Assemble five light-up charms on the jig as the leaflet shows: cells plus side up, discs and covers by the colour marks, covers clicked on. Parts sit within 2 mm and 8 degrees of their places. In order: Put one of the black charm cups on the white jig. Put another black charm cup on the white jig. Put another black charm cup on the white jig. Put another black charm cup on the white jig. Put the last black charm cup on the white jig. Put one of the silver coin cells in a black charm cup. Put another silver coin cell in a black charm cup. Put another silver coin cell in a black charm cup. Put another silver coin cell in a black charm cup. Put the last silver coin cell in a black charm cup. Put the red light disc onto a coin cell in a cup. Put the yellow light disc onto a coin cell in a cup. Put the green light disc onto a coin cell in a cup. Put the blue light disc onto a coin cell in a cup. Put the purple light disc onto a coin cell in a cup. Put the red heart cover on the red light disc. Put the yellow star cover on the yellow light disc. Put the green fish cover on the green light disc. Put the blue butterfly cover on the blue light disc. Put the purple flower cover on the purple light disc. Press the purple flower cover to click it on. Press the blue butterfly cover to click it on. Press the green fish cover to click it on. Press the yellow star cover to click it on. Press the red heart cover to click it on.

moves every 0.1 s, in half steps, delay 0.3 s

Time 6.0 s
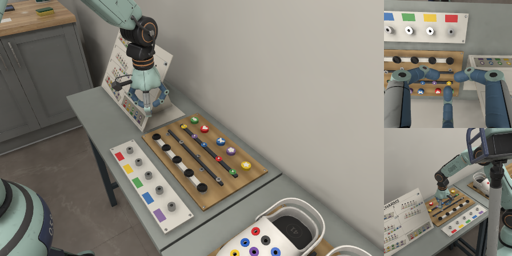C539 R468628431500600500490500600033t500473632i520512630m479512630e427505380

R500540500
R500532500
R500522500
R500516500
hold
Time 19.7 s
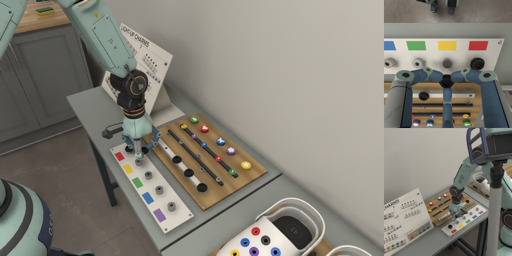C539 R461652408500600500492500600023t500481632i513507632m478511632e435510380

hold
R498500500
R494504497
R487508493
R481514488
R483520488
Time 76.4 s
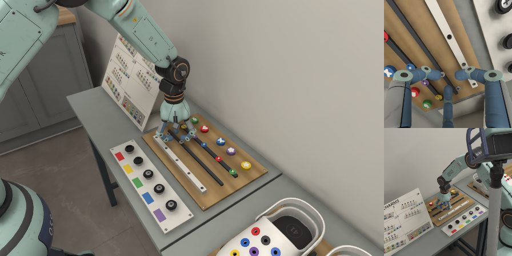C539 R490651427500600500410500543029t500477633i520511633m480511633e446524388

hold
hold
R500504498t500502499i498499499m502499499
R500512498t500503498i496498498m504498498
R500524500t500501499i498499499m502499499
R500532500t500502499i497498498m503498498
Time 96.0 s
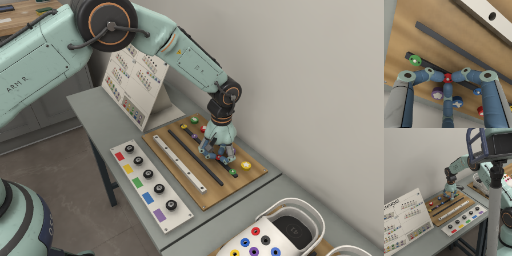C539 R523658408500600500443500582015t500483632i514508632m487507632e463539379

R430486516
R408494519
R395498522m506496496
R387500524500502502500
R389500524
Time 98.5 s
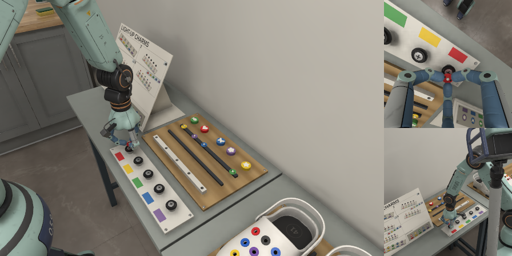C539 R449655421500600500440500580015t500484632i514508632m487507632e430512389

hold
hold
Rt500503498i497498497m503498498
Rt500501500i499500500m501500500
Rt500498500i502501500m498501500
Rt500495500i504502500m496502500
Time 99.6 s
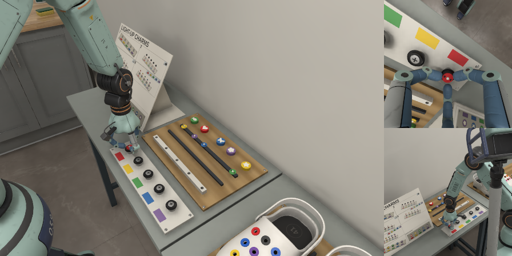C539 R449657421500600500440500580027t500478632i519510632m481510632e431514391

R500498500
R500490500
R500482500
R502478500
R508476505
R525480516
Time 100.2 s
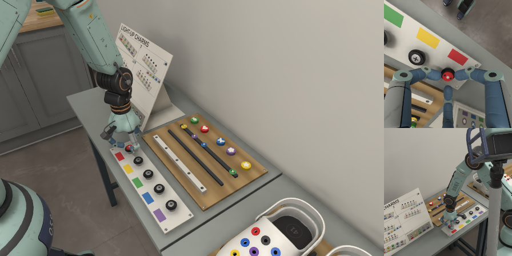C539 R449656421500600500440500580029t500477632i520511632m480512633e431513390

R545488530
R564496542500502502500
R580498552
R585500556500502500500
R587502558
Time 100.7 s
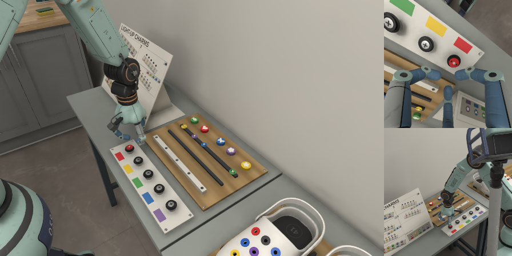C539 R456651425500600500440500580029t500477632i520511632m480512633e431512388

R587502558500502498500
R587500558500502498500
R583500556
R572500547502502498500
R553500535
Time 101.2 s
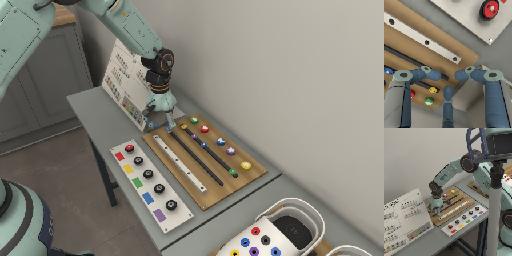C539 R479651441500600500442500581029t500477632i520511632m480512633e440523394

R530500521
R513500509
hold
hold
hold
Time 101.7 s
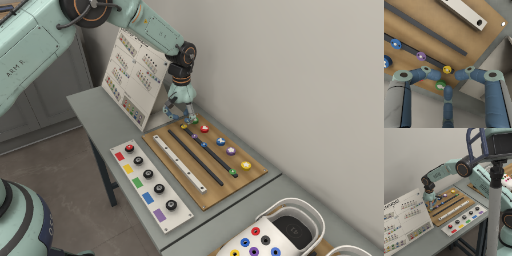C539 R494651451500600500443500582029t500477632i520511632m480512633e446536399

R500506500
R500514500
R502526500
R502534498
R500538498
R500534500
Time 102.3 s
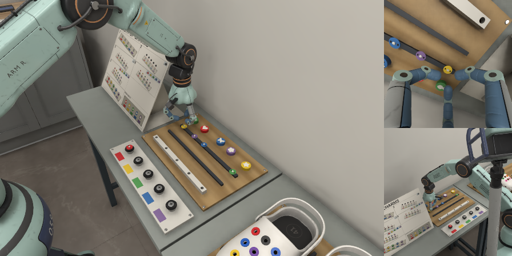C539 R494653451500600500443500582029t500477632i520511632m480512633e447537399

R500524500
R500510500
hold
R498504500t500499501
hold
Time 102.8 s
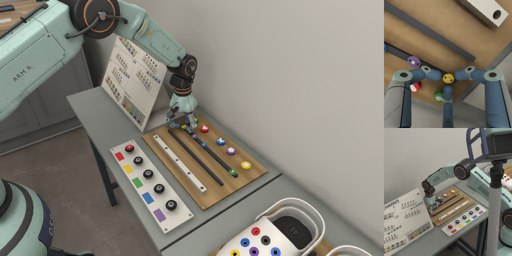C539 R494661451500600500443500582029t500478632i520511632m480512633e449542401

Rt500499502
Rt500504501i496498500m504497500
hold
Ri496498500m504497500
Rt500503501i496498500m505498500
Ri496498500m505498500
Rt500502501i496498500m505498500
R500504502t500503501i500500499m500500499
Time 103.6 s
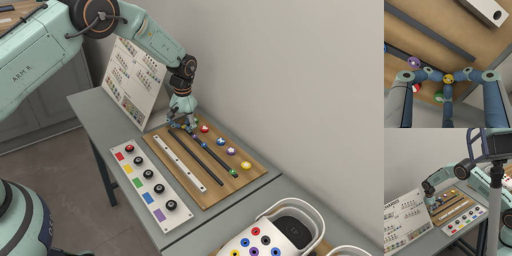C539 R494661451501600500443500582021t500482632i516509633m484509633e449542401

Rt500500499i498499499m502499499
Rt500502498i495497497m505497497
hold
hold
R500500500m504498498
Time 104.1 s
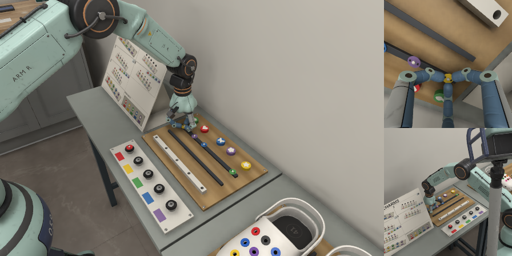C539 R494661451501600500443500582016t500484632i514508632m487508632e449542401

R500494500
R500482500
R498468498
R495462493
R489462487
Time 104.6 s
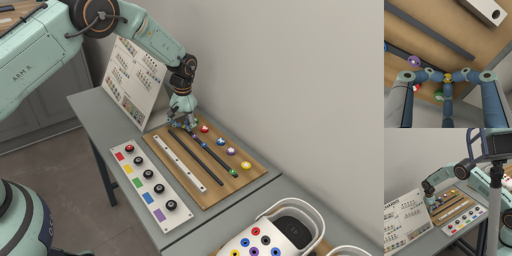C539 R494660451500600500443500582015t500483632i514508633m487507632e449542401

R477474470
R462486450
R448494433498502502500
R441498424
R439500420
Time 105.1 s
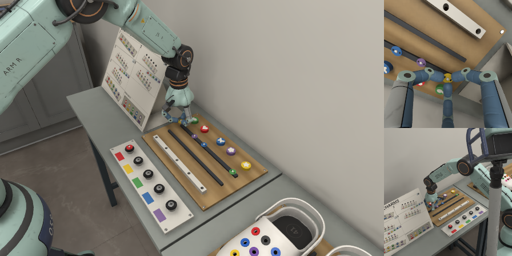C539 R490651446501600501443500582015t500483632i514508633m487507632e446533397

R439500420500500500500
R437502418
R441502422
R446502429
R455502442
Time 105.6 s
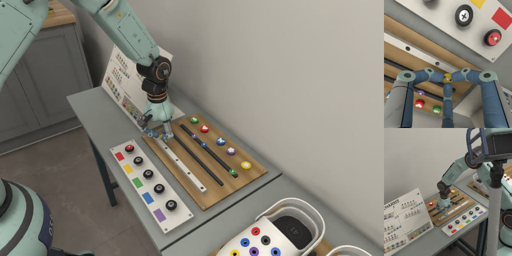C539 R475651425501600501444500583015t500483632i514508633m487507632e440518388

R470502461498502502500
R486502481
R495502493
R500500498500500500500
hold
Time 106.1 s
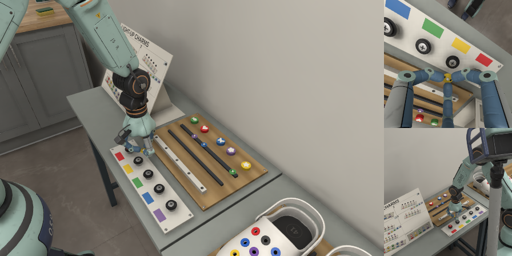C539 R463651409500600500444500583015t500483632i514508633m487507632e436511381

hold
R492502497
R485506493
R481514490
R483520490
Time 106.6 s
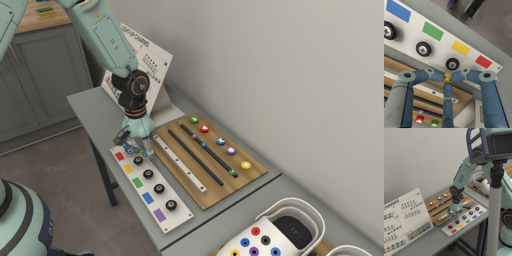C539 R463652409500600500444500583015t500483632i514508633m487507632e436510381

R489520493i496497497
R496518498
R500514500
R500506500
R500502500
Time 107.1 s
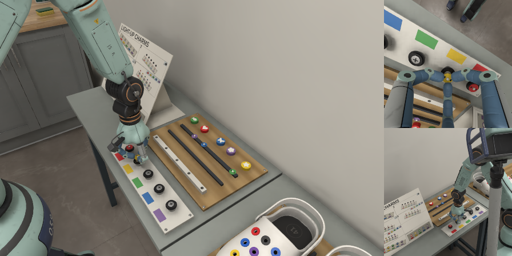C539 R459656406500600500444500583015t500483632i514508633m487507632e436512382

hold
hold
Ri497497498m503499499
Rt500501499i499499499m501500499
Rt500499500i501501500m499501500
Rt500496500i503502500m497502500
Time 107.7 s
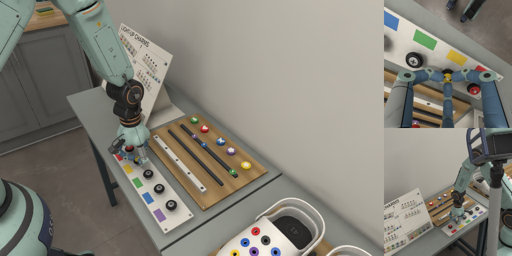C539 R459657407500600500444500583015t500483632i514507633m487507633e437513383

Rt500494500i505503500m495503500
Ri505503500m494504500
Rm495503500
Rt500499501
Ri501501500
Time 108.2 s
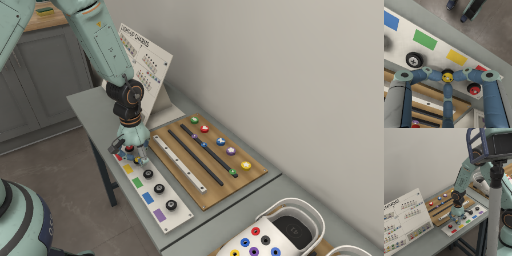C539 R459657407500600500444500583024t500479632i517510632m484509632e437513383

R500498500
R500494500
R500486500
R500480500
R506476499500502500500
R516478496500506500500
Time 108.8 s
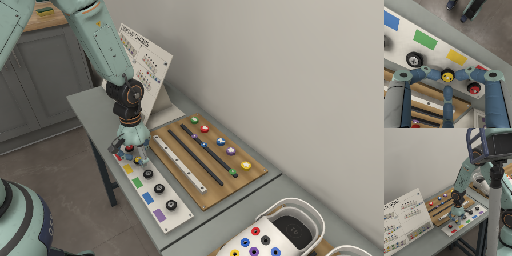C539 R459656407500600500444500583030t500477633i520511633m480512633e437512382

R539484494500516500500
R563492490500526500500
R584498486500534500500
R594500483500538500500
R598500483500540500500
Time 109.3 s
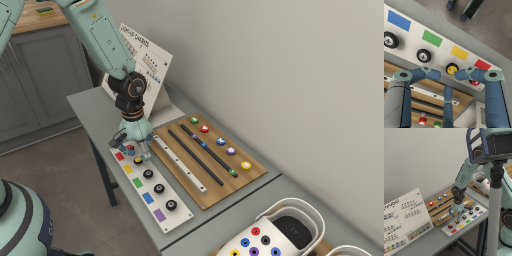C539 R463651406500600500449500586030t500477633i520511633m480512633e436510379

R602500483500540500500
R598500483500540500500
R600500481500540498500
R600500481500540498500
R600500483498540500500
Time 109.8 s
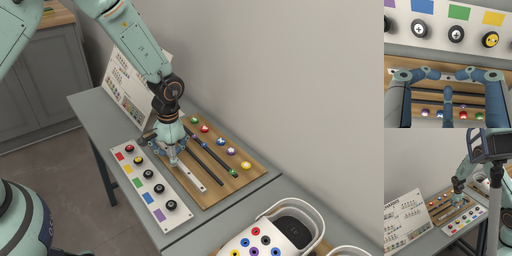C539 R488651402499600500482499598030t500477633i520511633m480512633e447516375

R600500483498540500500
R598500483500540498500
R590500484500536498500
R576500487500530498500
R549500493500520498500
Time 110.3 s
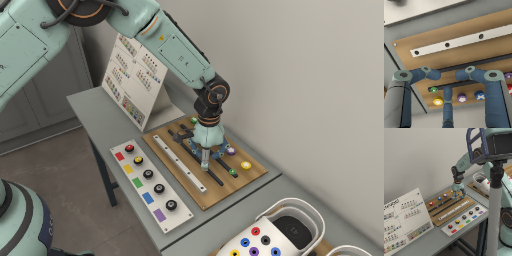C539 R515651397499600500520500598030t500477633i520511633m480512633e459527372

R524500496500510498500
R508500499500504498500
hold
hold
R500500500
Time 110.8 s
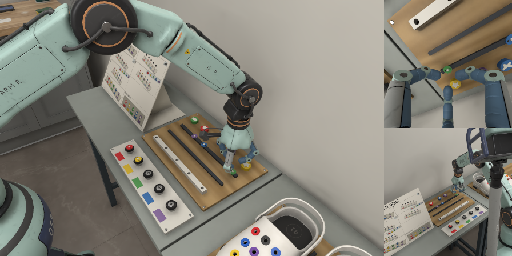C539 R532651394500600500542500591030t500477633i520511633m480512633e466537370

hold
R500506500
R500512500
R500524500
R500534500
R500536502
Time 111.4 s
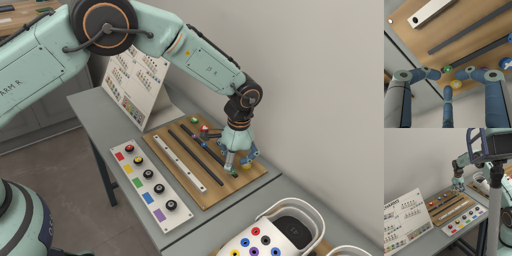C539 R533652394500600500543500590030t500477633i520511633m480512633e466537370

R500534502
R500522500
R500512500
R500506500
hold
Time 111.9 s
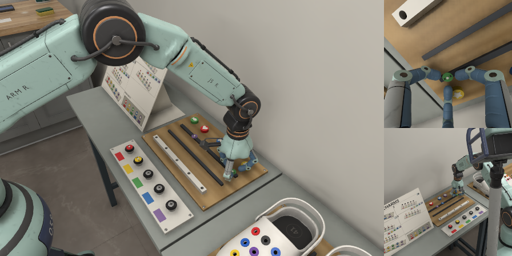C539 R532660394500600500543500590030t500477633i520511633m480512633e468542371

hold
Rt500506500i497499502m504498500
hold
Rt500505500i497498501m504497500
Rt500504500i497498501m504497500
Rt500503500i497498501m504497500
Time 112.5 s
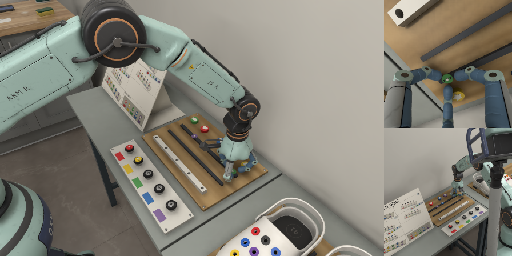C539 R532661395500600501543499590026t500480633i518511631m482511633e469543371

Rt500504500i497498501m504498500
Rt500499499i497498501m501500500
R500504498t500501498i499499499m503499498
Rt500503497i497498497m505497496
Ri497499498
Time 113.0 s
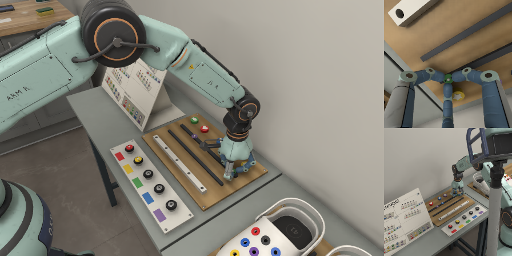C539 R532661395500600501543499590016t500484633i514508632m486508633e469543371

Rm503497498
R500500500
R500494500i497498498
R500480500
R498466500
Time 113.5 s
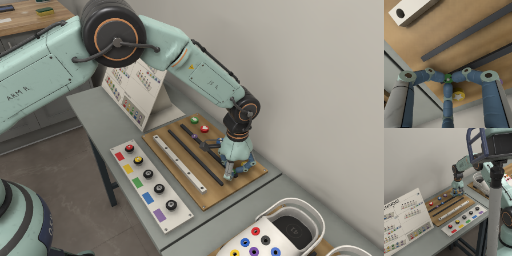C539 R533661394500600501543499590016t500484632i514508631m487507632e468543371

R492462499
R482462500
R456474502
R426486501
R403494501
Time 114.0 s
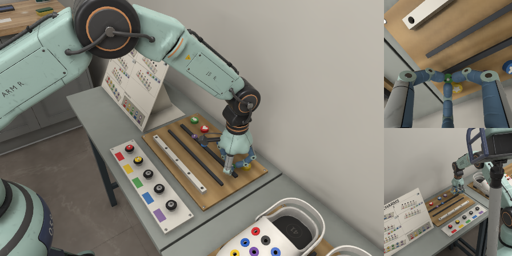C539 R531654394500600501543499590016t500484632i514508631m487507632e467539370

R389498502500498502500
R385500501
R383500501t500502499i497497497m503498498
R385500501
R385502501
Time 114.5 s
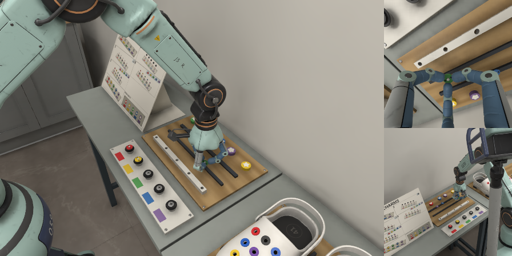C539 R505651395500600501542499591016t500484632i514508631m487507632e454521371

R399502503
R413502502
R444502501500498502500
R472502499
hold
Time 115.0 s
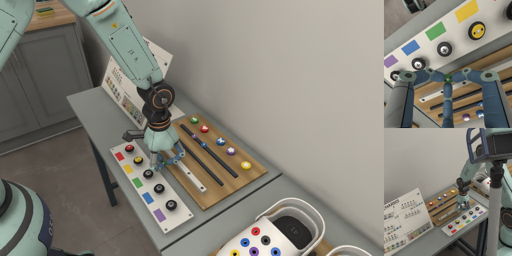C539 R478651395500600501542499591016t500484632i515508631m487507632e444512372

R498500500
hold
hold
R492504495500504500500
R485508491500508500500
R483514486498510500500
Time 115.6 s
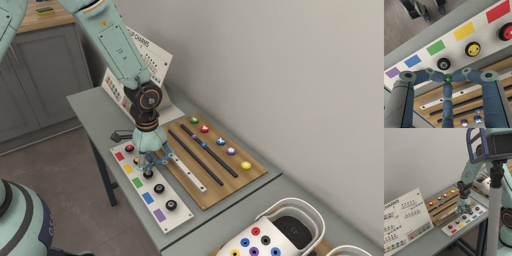C539 R473651395500600501541500591016t500484632i515508631m487507632e441510373

R485518489498510500500
R489520493500506500500
R496518498
R500514498
hold
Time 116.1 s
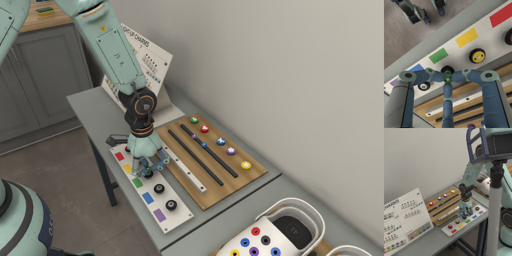C539 R469655392500600500548500588016t500484632i515508631m487507632e442511374

R500502500
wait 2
Ri496496497m502498499
Rt500502500i497497498m502499499
Rt500501500i499499499m501500500
Rt500499500i501501500m499501500
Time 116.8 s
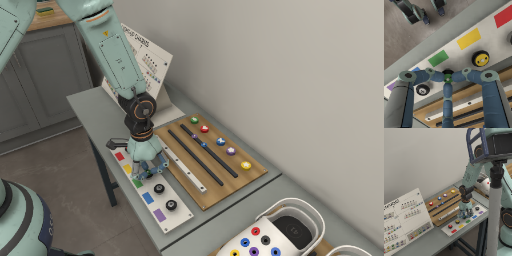C539 R469657392500600500548500588016t500484632i515508631m487507632e443513374

Rt500497499i503503500m497502499
Rt500494499i505504500m495503499
Rt500494500i504503501m494503500
hold
hold
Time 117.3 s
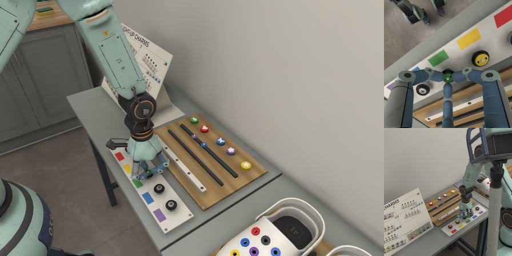C539 R469657392500600500548500588022t500481632i517510631m484509631e443513374

Rm499501501
R500498500i501500501
R500494500
R500486500
R502480500
R506478505500496500500
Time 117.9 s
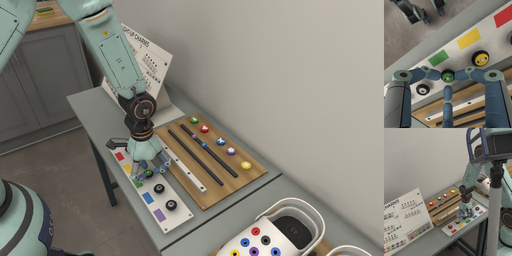C539 R469657392500600500548500588030t500477632i520511632m480511633e443512374

R513478511500490500500
R532484525500478500500
R552492541500466500500
R569498555500454500500
R579500560500446500500
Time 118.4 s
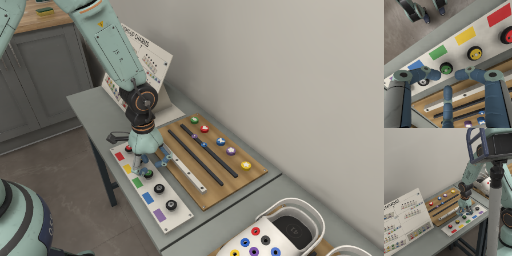C539 R472651395500600500540500592030t500477632i520511633m480511633e441510373

R582500564500444500500
R584500564502444498500
R584500564502444498500
R583500562500446498500
R575500557500450500500
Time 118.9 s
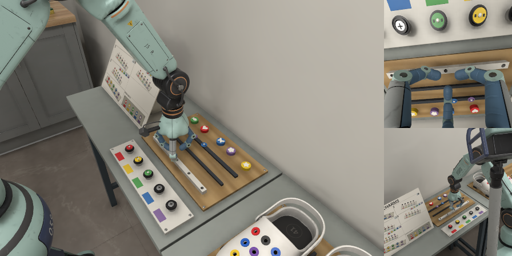C539 R491651409500600500497500600030t500477632i520511633m480511633e446517378

R562500548502458500500
R539500532502472498500
R521500516500486498500
R508500505500494498500
hold
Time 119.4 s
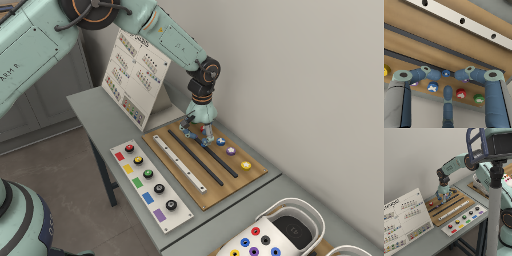C539 R510651424499600500454500589030t500477632i520511633m480511633e455532385

R500500500
hold
hold
R500506500
R500512500
R500524500
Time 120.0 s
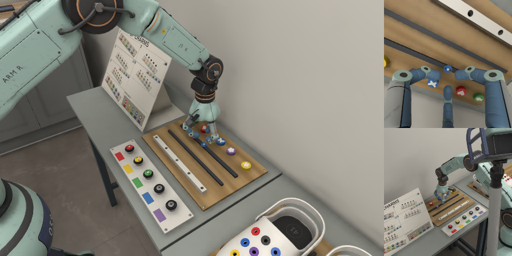C539 R512651425500600500450500587030t500477632i520511633m480511633e456534386

R500534500
R500538500
R500532500
R500522500
R500512500
